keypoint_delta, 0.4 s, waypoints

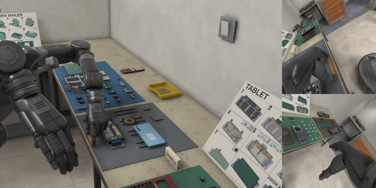R -183 394 537, 0 100 0, 82 1 -58, 96, tips 15 -12 123, 21 106 124, 4 106 125, -13 107 122, -28 104 102. L -182 632 965, -16 98 -7, -40 0 91, 48, tips 15 -4 125, 15 -91 125, 7 -44 70, -10 -40 62, -21 -39 56. Base. Camera 647, 1 42 91, 100 -2 0

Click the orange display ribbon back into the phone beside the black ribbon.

R500500500 L500492500507500485494499513t501483499i501517500m500500496r500500496l500499497 B500500500
